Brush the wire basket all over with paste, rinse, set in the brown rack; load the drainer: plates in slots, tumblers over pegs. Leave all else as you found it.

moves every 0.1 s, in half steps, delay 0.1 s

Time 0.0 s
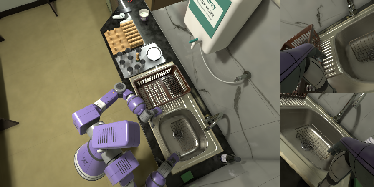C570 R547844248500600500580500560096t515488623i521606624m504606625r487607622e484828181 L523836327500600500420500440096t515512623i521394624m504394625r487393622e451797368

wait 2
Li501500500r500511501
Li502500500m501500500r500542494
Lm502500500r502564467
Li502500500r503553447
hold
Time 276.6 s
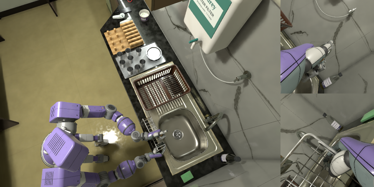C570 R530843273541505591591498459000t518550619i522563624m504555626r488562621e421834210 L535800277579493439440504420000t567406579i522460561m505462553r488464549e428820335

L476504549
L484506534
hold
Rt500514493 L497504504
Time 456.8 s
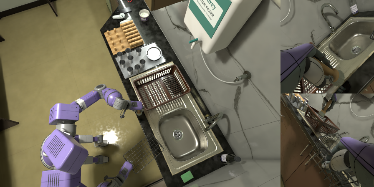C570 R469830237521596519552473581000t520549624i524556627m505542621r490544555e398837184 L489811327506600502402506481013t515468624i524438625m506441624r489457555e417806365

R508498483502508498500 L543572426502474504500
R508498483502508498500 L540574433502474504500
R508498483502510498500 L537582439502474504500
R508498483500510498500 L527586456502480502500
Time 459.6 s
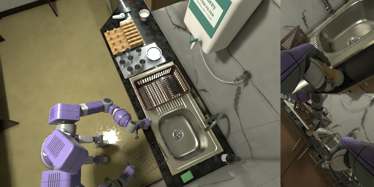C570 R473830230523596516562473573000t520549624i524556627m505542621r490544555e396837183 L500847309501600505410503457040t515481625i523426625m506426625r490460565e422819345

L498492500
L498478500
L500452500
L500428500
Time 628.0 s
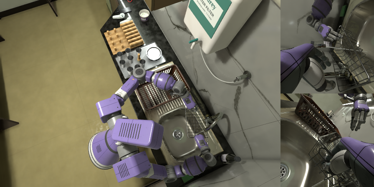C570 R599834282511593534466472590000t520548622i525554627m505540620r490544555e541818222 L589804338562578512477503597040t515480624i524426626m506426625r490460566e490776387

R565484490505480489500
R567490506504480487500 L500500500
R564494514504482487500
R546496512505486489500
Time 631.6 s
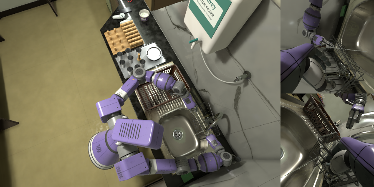C570 R617832284515591539447474581000t519548622i524554627m505540620r490544555e555793236 L589803338562578512477504597040t515480624i524426626m506426625r490460566e490776387

hold
hold
hold
hold
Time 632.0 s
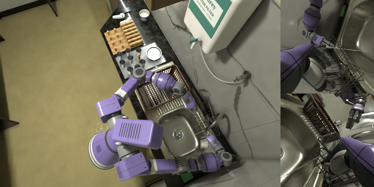C570 R617832284515591539447474581000t519548622i524554627m505540620r490544555e555793236 L589803338562578512477504597040t515480624i524426626m506426625r490460566e490776387

hold
hold
hold
hold
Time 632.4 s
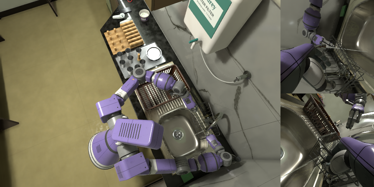C570 R617832284515591539447474581000t519548622i524554627m505540620r490544555e555793236 L589803338562578512477504597040t515480624i524426626m506426625r490460566e490776387

hold
hold
hold
hold
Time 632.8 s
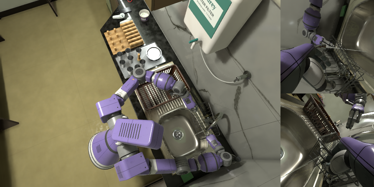C570 R617832284515591539447474581000t519548622i524554627m505540620r490544555e555793236 L589803338562578512477504597040t515480624i524426626m506426625r490460566e490776387

hold
R479502493500504504500 Lt500505500i500495500m500495500
R456506485499510506500 Lt500510500i500490500m500490500
R435510480499514508500
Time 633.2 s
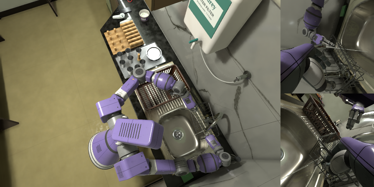C570 R613833282514592537450474583000t519548622i524554627m505540620r490544555e551803231 L589804338562578512477504597048t515484624i524422626m506421626r490460566e490776387

R425508481499516510500
R419508484499518510500
R416508490501518510500
R415508494501516512500
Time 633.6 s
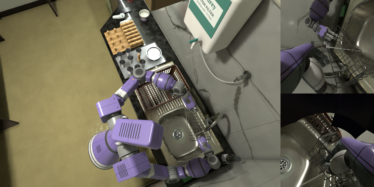C570 R596835279513593534464473589000t519548622i524554627m505540620r490544555e538820218 L589803338562578512477504597059t515490624i524416626m506416625r490460566e490776387

R419512498501514512500
R431520492499502508500 L502504500502502500500
R440528483499488506500 L505512495504504500500
R450532474500480504500 L516534486512510497500e518508486
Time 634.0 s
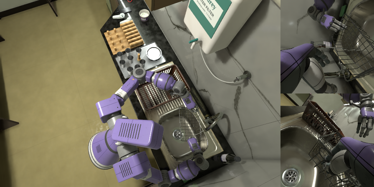C570 R580839277508594532468472590000t519548622i524554627m505540620r490544555e527828212 L589804338562577512479502598059t515490624i524416626m506416625r490460566e491776387

R458538467500478504500 L529556476519518492500e529516476
R470542467500482502500 L537568469525520489500e534522468
R480544470500488502500 L540572463527520487500e538526461
R491538477 L541568459525516487500e539524457
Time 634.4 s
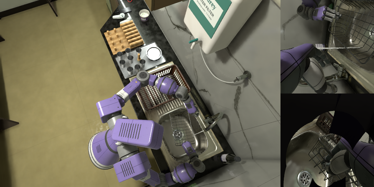C570 R573848270502595532457472586000t519548622i524554627m505540620r490544555e522829207 L597818332570570515492487599059t515490624i524416626m506416625r490460566e498780380

R496530484 L541568457521510489500
R499516492 L543566452517506490500
L543564452513502492500
L545562454509500495500
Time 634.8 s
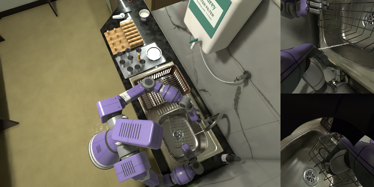C570 R572853268502595532457472586000t519548622i524554627m505540620r490544555e521830206 L606832322575563520496474597059t515490624i524416626m506416625r490460566e506786368

L543560458508498497500
L542556465506498497500
L537546475504498498500
L529534492
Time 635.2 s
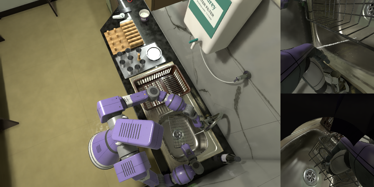C570 R572853268502595532457472586000t519548622i524554627m505540620r490544555e521830206 L615844315576560523495470595059t515490624i524416626m506416625r490460566e513792354

L527522505
L524512511
L519506510
L517500508
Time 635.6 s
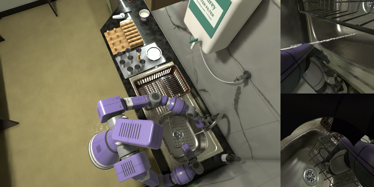C570 R572853268502595532457472586000t519548622i524554627m505540620r490544555e521830206 L621847316576560523494470595059t515490624i524416626m506416625r490460566e515794345

L513496506
L507488505496498502500
L501480506493498505500
L497476508489498507500
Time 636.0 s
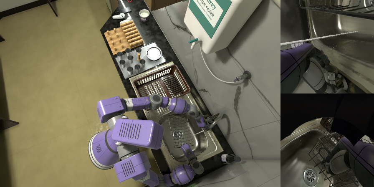C570 R572853268502595532457472586000t519548622i524554627m505540620r490544555e521830206 L622845317575562522494473596059t515490624i524416626m506416626r490460566e516792343

L496476513487498510500e503480512
Ri493475488 L494476517487498510500e501480512
L493478521487498508500m500502499
L491484523485498508500m500503499
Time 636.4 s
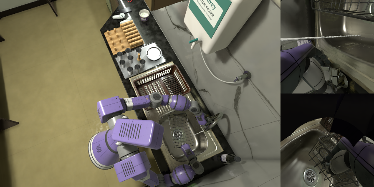C570 R572852268502595532457472586000t520548622i525554627m505540620r490544555e521830206 L621841320570569517494481598061t515490624i524416626m506413626r490460566e517789345

Ri492474487 L491490525485498510500m500504499
L493492523487498510500m500505499
L492494519491498507500
L496498513m500506499
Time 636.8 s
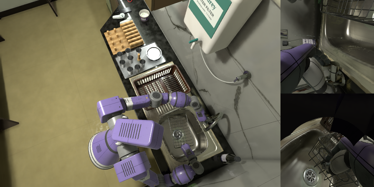C570 R572853268502595532457472586000t520548622i525554627m505540620r490544555e521830206 L619839324565575511494490599062t515491624i524416626m506411626r490460566e517788346

L497498506498500500500m500508499
L496488499m500510498
L495478493m500511498
L491466493m500511498
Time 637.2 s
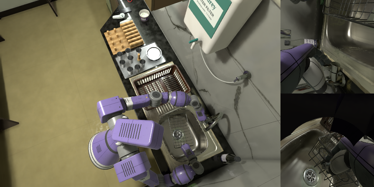C570 R572853268502595532457472586000t520548622i525554627m505540620r490544555e521830206 L619837323565575510494491599061t515491624i524416626m506413625r490460566e516788348

L486462498m500510499
L486476500m500500501
Lm500495501
R500500498 Lm500494501
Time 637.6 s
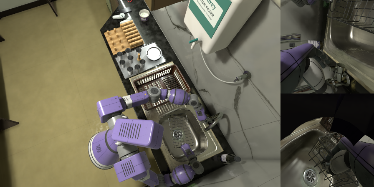C570 R572853268502595532457472586000t520548622i525554627m505540620r490544555e521830206 L616832324565575511494491599058t515491624i524416626m506420625r490460566e514786354

hold
hold
hold
L500500498
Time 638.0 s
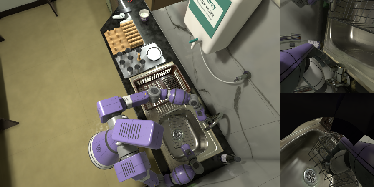C570 R572853268502595532457472586000t520548622i525554627m505540620r490544555e520830206 L616832323565575511494491599059t515490624i524416626m506416625r490460566e514787354

Le499510494
Le499518490
Le499522488
Le501522488
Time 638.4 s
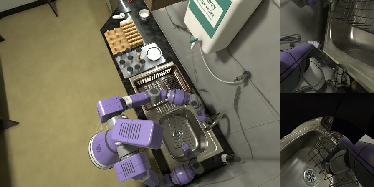C570 R572853268502595532457472586000t520548622i525554627m505540620r490544555e520830206 L616832323565575510494491599059t515490624i524416626m506416625r490460566e514790352

Le500522486
Le500520486
hold
L500500500
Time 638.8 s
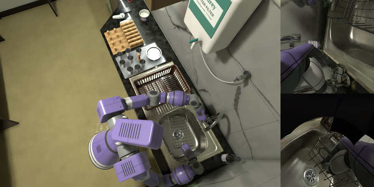C570 R572853268502595532457472586000t520548622i525554627m505540620r490544555e520830206 L616832323565575510494491599059t515490624i524416626m506416625r490460566e514793350

hold
hold
L498498502t500499500
L491486511498496502500t500493500i500505499m500506500
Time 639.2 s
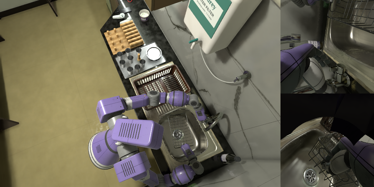C570 R572853268502595532457472586000t520548622i525554627m505540620r490544555e520830206 L616831323565575511494491599059t515490624i524416626m506416625r490460566e514793350

L483472522496494502500t500488500i500511499m500511500
R500496500 L471454540493490505500t500488500i500512500m500512500
R500490500 L460440551491484505500t500498500i499501500m500501500
R498472500 L454442556487480508500t501488498i499506499m500505499r500500499
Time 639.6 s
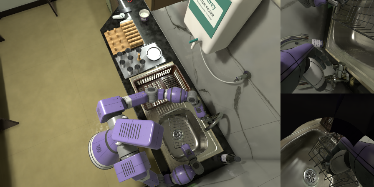C570 R572852268502595532457472586000t520548622i525554627m505540620r490544555e521830206 L610822331562578512486495599038t515479624i524427625m506427625r490460566e509794360

R496454499 L452452554485478510500t500499500i500504500m500504500r501500500
R494438501502502500500 L456462550483474510500t500497500i500504500m500504500
R493428505502504500500 L455470546483472510500t499500500i500499500r500500501
R492428517500512502500 L455476544481470512500t501486497i499505499m500505498r500500498
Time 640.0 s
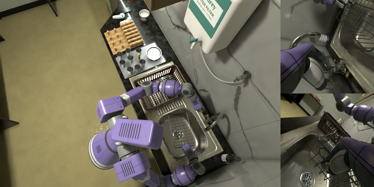C570 R571840268503595532458472586000t520548622i525554627m505540620r490544555e523828205 L600814342554583514468505594032t515476624i524429625m506430625r490460566e500795372

R491434527498520502500e509500511 L453480544481470512500t499500500i500501500m500501500r499500500
R488438536498526502500 L452482548481470512500t500496500i500503500m500503500
R487436540498530500500 L448482551481470512500t499507502i501499501m500498502
R485436540496530500500 L446484549483472512500m500499501r500500501
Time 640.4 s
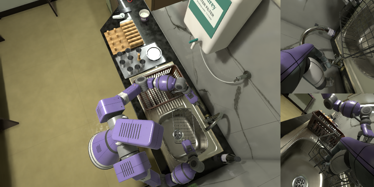C570 R569826275507596528475475593000t520548622i525554627m505540620r490544555e526827207 L589810352543590513446514583025t515472624i523432625m506432625r490460566e491796381

R484436536496528500500 L448486549483472510500
R484432530494528499500 L446486551481470510500
R483432522494528499500 L446488551481470512500
R484430514494528501500 L446486551481470512500
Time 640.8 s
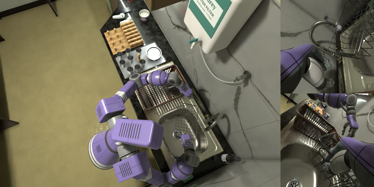C570 R566812281513597520495481598000t520548622i525554627m505540620r490544555e532823210 L577807363533594509428519567029t515475625i524431626m506431625r490460566e480796388

R487434510494526501500e544452499 L448486549481470512500
R491450505496520500500e535452488 L450486549481472512500
R494468501498514502500e521466487 L453486546483472512500
R498482500e509482493 L455484544483472512500
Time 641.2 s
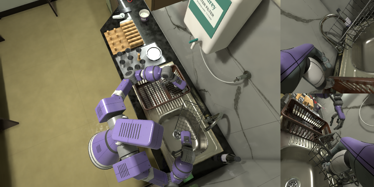C570 R564801282514598513511485598000t519548622i525554627m505540620r490544555e540813209 L566804373523597502414520547029t515475625i524431626m506431625r490460566e470795394

R500494500502502500500 L459486541483472512500
L468488534487478508500
L480492521491486505500
L491496511
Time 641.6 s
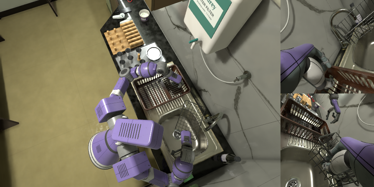C570 R564800282514598513512485598000t519548622i525554627m505540620r490544555e540813208 L558801380517598495406518530029t515475625i524431626m506431625r490460566e463793397

hold
L500500500
hold
B499501500
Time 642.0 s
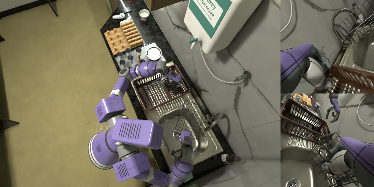C570 R564801282514598513512485598000t519548622i525554627m505540620r490544555e540813208 L558801381517598495406518530029t515475625i524431626m506431625r490460566e463793397

B494504500
R498498500502500498500 B486511501
B477520501
B469527501
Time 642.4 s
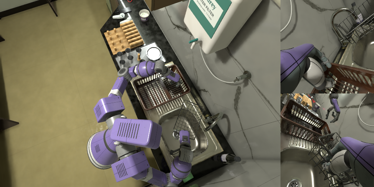C570 R558801284514598513511485598000t519548622i525554627m505540620r490544555e533813210 L552802382516599495406517530029t515475625i524431626m506431625r490460566e456793399

B464530502
B463531502
B465529502
B471525501
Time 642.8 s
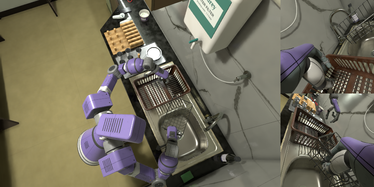C570 R537800291515598513511485598000t519548622i525554627m505540620r490544555e514813217 L531801390517598495406518529029t515475625i524431626m506431625r490460566e436793405

B478518501
B488510501
B496503500
B501501500
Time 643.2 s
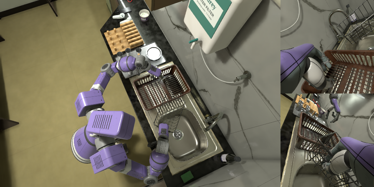C570 R529800294515598513510485598000t520548622i525554627m505540620r490544555e506813220 L523801392517598495406518529029t515475625i524431626m506431625r490460566e428793407

B502503500
B501506500
B500508500
Ri492473486 B500510500
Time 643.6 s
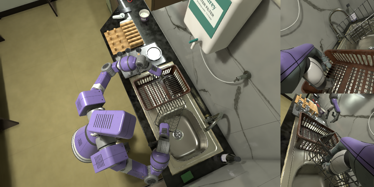C570 R529800296515598513511485598000t520548622i525554627m505540620r490544555e506813222 L523801394517598495406517529029t515475625i524431626m506431625r490460566e428793409

B500512500
B500515500
Ri492474487 B501516500
B501518500
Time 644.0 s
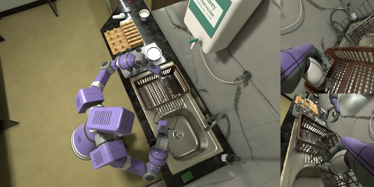C570 R527800302515598513511485598000t519548622i525554627m505540620r490544555e504813227 L521801400517598495406517529029t515475625i524431626m506431625r490460566e426793415

B501520500
Ri492473486 B501522500
B501523500
R500498502 B501524500
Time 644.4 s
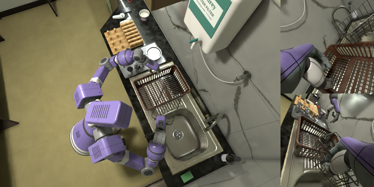C570 R524801310515598513511485598000t519548622i524554627m505540620r490544555e501813236 L518801408517598495406517529029t515475625i524431626m506431625r490460566e422793423

Ri493474487 B502526500
B502528500
B502529500
B502530500
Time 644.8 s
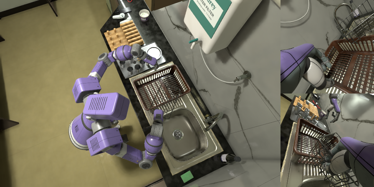C570 R520800322515598513511485598000t519548622i524554627m505540620r490544555e497813247 L514801420517598495406517529029t515475625i524431626m506431625r490460566e419793435

B502531500
B502534500
B502535500
B502535500
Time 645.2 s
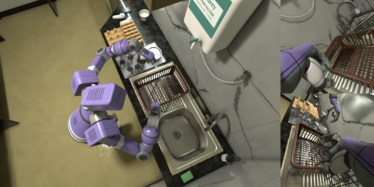C570 R515800335515598513511485598000t519548622i524554627m505540620r490544555e492813261 L509801433517598495406517529029t515475625i524431626m506431625r490460566e414793448

B502536500
B502537500
B502538500
B502538500
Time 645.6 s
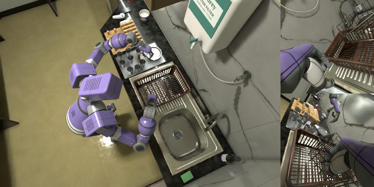C570 R510800350515598513511485598000t519548622i524554627m505540620r490544555e487813276 L503801448517598495406517529029t515475625i524431626m506431625r490460566e408793463

B502540500
B502540500
B502541500
B502541500
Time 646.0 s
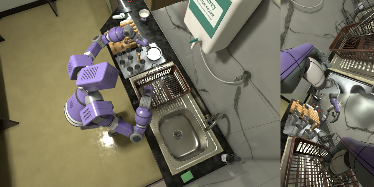C570 R504800366515598513511485598000t519548622i524554627m505540620r490544555e481813292 L497801465517598495406517529029t515475625i524431626m506431625r490460566e402793480

B503541500
B503541500
B502541500
B502541500
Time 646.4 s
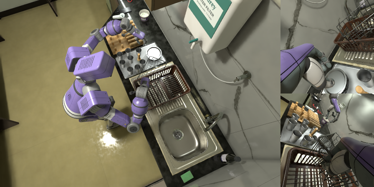C570 R498801383515598513511485598000t519548622i524554627m505540620r490544555e475813309 L492801482517598495406517529029t515475625i524431626m506431625r490460566e396793497

B502540500
B502540500
B502539500
B503540500
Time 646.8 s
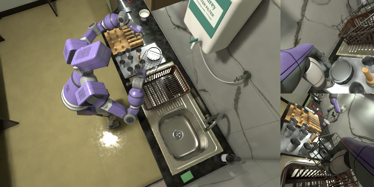C570 R492801400515598513511485598000t519548622i524554627m505540620r490544555e469813325 L485801498517598495406517529029t515475625i524431626m506431625r490460566e390793513

B503539500
B502538500
B502538500
B502536500
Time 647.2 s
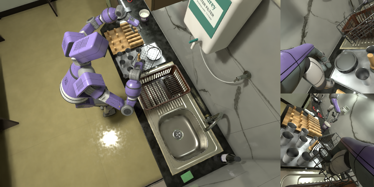C570 R486800415515598513511485598000t519548622i524554627m505540620r490544555e463813341 L480801514517598495406517529029t515475625i524431626m506431625r490460566e385793529

B502535500
B502534500
B502533500
B502532500
